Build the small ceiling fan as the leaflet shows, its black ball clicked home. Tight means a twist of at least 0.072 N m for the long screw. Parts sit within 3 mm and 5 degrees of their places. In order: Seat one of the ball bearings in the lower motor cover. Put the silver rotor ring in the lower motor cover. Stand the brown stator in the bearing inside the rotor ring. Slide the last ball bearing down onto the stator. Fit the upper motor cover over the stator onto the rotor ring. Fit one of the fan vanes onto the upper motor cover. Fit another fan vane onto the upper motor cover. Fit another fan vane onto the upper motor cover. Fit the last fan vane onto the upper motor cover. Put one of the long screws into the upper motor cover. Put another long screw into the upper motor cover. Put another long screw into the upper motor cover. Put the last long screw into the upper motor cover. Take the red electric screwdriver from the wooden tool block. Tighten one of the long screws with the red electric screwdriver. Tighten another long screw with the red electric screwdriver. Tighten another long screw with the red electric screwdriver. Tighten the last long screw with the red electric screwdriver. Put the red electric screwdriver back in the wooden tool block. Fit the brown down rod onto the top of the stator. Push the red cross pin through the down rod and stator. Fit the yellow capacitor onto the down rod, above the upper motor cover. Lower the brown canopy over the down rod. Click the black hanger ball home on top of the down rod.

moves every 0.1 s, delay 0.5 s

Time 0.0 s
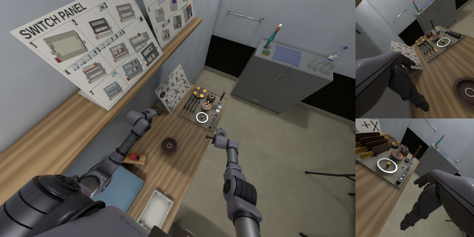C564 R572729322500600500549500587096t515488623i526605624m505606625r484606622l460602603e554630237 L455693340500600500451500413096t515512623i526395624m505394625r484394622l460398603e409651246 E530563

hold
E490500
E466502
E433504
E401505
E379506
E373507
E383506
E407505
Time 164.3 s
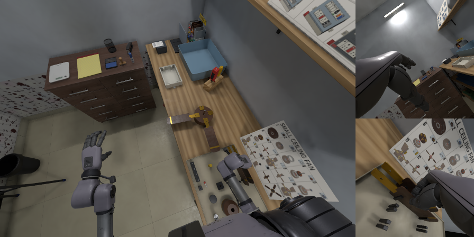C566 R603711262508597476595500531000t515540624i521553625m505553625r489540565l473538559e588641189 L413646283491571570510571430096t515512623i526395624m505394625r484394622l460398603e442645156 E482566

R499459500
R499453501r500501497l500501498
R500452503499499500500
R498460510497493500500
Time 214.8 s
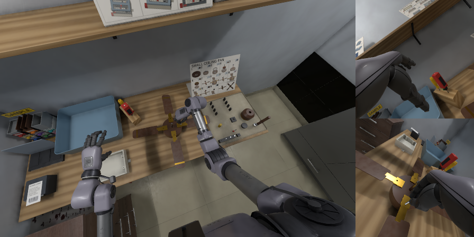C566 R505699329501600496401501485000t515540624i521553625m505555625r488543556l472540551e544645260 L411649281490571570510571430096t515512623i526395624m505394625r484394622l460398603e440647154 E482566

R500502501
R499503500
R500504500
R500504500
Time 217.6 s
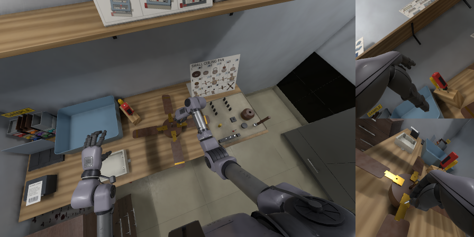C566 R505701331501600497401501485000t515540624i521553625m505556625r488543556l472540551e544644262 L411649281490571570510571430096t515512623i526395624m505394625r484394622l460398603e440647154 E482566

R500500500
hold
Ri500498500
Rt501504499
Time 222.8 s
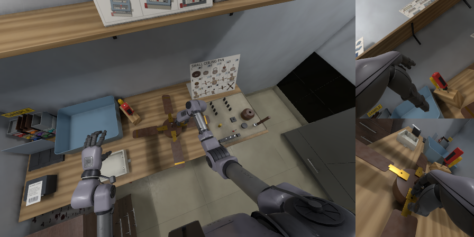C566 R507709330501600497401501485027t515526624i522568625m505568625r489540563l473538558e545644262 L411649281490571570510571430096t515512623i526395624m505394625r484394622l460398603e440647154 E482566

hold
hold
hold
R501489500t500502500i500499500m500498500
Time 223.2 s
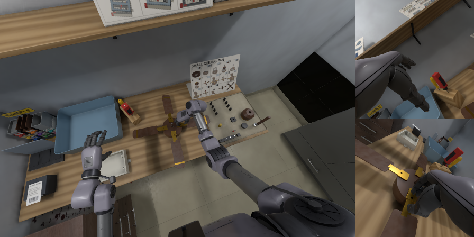C566 R507709330501600496401501485031t515524624i523570625m505570625r489540566l473537559e545644262 L411649281490571570510571430096t515512623i526395624m505394625r484394622l460398603e440647154 E482566

R505480498500501500500t500504500i500496500m500496500
R520482494500505500500t500504500m500496500
R535490488500509500500t500504500i500496500m500495500
R546496485500511500500t500501500i500500501m500499500
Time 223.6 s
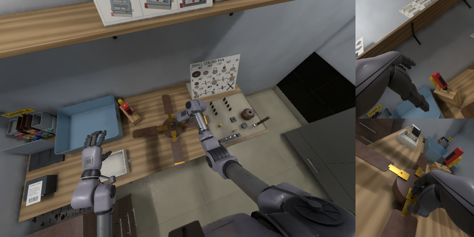C566 R507709330501600497401501485031t515524624i523570625m505570625r489540566l473537559e545644262 L411649281490571570510571430096t515512623i526395624m505394625r484394622l460398603e440647154 E482566

R548500485499511500500t501505499i500498500m500498499r500500498l500500499
R548501485499511500500t501508498i500496499m500497499r500500497l500500497
R549501484500512500500m500496499r500500497
R548502484500512501500t500505499r500500497
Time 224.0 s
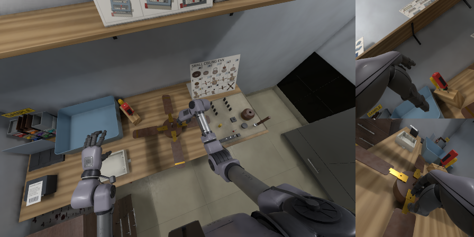C566 R513702328501600497400501490023t515528624i522566625m505566625r489540566l473537559e549647259 L410649281490571570510571430096t515512623i526395624m505394625r484394622l460398603e440647154 E482566

R548502484500512501500i500498500m500498500r500500497l500500498
R548501485500511500500t500502500r500500497l500500498
R547501485500511500500t499493502i500502501m500503501r500500505l500500503
R547502485500511500500t499493502i500504501m500504502
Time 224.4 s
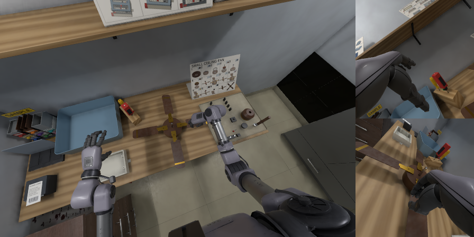C566 R533701322500600497400501507014t516534623i522563625m505563624r489540564l473537557e568652247 L411649281491571570510571430096t515512623i526395624m505394625r484394622l460398603e440647154 E482566

R547502485500511500500r500500505l500500504
R548503485500512501500m500502501
R547504485500512501500i500499500m500500499
R545508485500511500500i500499500m500499499
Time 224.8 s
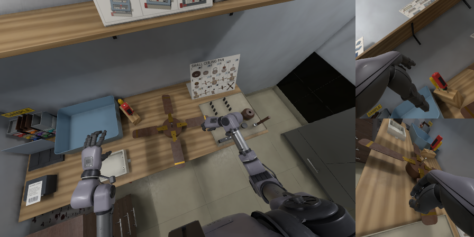C566 R554702315500600497403500524008t516537622i522561625m505560624r489540560l473537555e593649236 L411649281491571570510571430096t515512623i526395624m505394625r484394622l460398603e440647154 E482566

R539512487500509500500
R527516491500507500500
R513517496
R504512498500501500500
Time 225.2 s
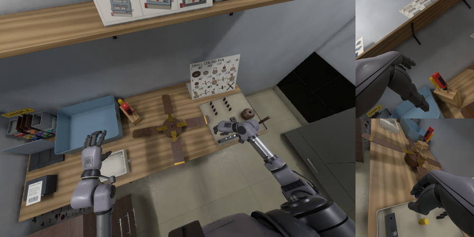C566 R574703308499600497409500541019t515530624i522564625m505565626r489540566l473537559e617635228 L411649281491571570510571430096t515512623i526395624m505394625r484394622l460398603e440647154 E482566

hold
hold
hold
hold
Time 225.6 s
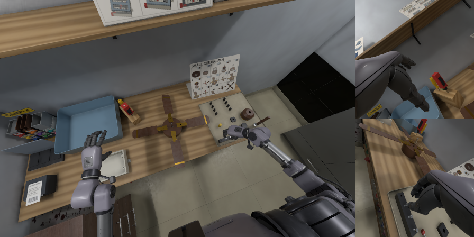C566 R589708304498600497415500552019t515530624i522563625m505564625r489540566l473537559e629623225 L411649281491571570510571430096t515512623i526395624m505394625r484394622l460398603e440647154 E482566

hold
Rm500499500
hold
hold
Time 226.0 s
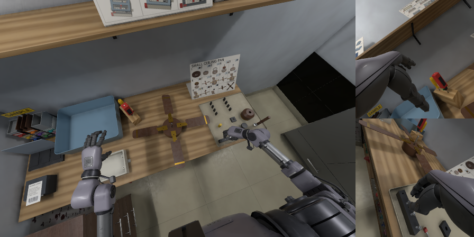C566 R589710303498600497415500552019t515530624i522563625m505564625r489540566l473537559e628625224 L411649281490571570510571430096t515512623i526395624m505394625r484394622l460398603e440647154 E482566

hold
R500506500
R500513501
R500515500
R500513500m500500501
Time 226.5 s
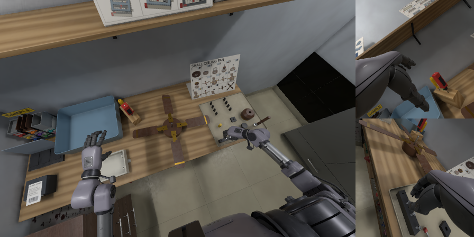C566 R589710303498600497415500552018t515530624i522563625m505563625r489540566l473537559e628625224 L411649281490571570510571430096t515512623i526395624m505394625r484394622l460398603e440647154 E482566

R500507500
hold
R500500500
Rm500500499
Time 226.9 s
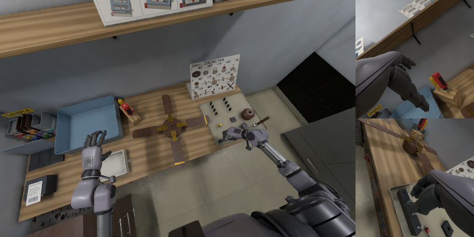C566 R589714304498600497415500552018t515530624i522563625m505563625r489540566l473537559e626627224 L411649281490571570510571430096t515512623i526395624m505394625r484394622l460398603e440647154 E482566

hold
Rt500503500i500496500m500495499
Rt500505500i499495500
Rt500505500i499494500m500495500
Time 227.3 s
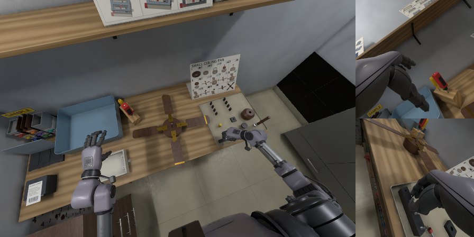C566 R589716304498600497415500552018t515530624i522563625m505563626r489540566l473537559e623630224 L411649281490571570510571430096t515512623i526395624m505394625r484394622l460398603e440647154 E482566

Rt500505500i499494500m500495500
Rt500505500i499494500m500495500
Rt500505500i499494500m500495500
Rt500501500m500495500
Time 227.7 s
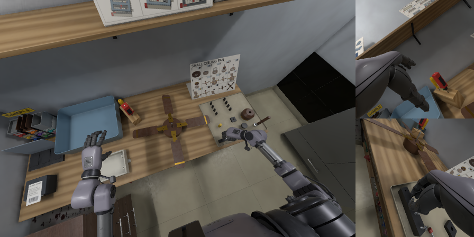C566 R589717304498600497415500552015t515531624i522562626m505561625r489540566l473537559e623630224 L411649281490571570510571430096t515512623i526395624m505394625r484394622l460398603e440647154 E482566

Rt501505498i500497498m500499499
Rt501510496i500496497m500498497r500500497l500500498
Rt502511496i500497498m500498498
Ri500496499m500496498r500500497l500500497
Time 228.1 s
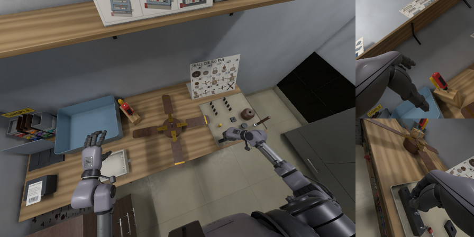C566 R589717304498600497415500552003t515537625i521555626m505555625r489540566l473537559e623630224 L411649281490571570510571430096t515512623i526395624m505394625r484394622l460398603e440647154 E482566

Rt501508498i500495499r500500497
Rl500500498
Rr500500497l500500498
hold
